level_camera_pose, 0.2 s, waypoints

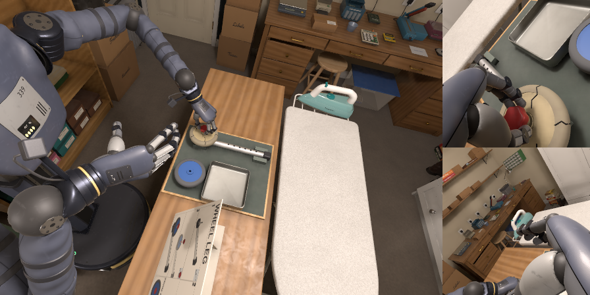R -113 398 296, 6 27 96, 100 -7 -4, 96, tips 15 -12 123, 21 106 124, 4 106 125, -13 107 122, -28 104 102. L 13 780 596, 0 100 -1, -84 0 54, 26, tips 16 -28 124, 24 -65 125, 6 -72 125, -10 -42 56, -22 -42 51. Camera 888, 10 83 54, 99 -11 0
R472599324506527596600493496096t500500500i500500500m500500500r500500500l500500500 L503695399500600499416500554026t500500500i500500500m500500500r500500500l500500500

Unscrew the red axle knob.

L503696399499600500403499525011t502473490i498512496m499519493r499500500l501501501
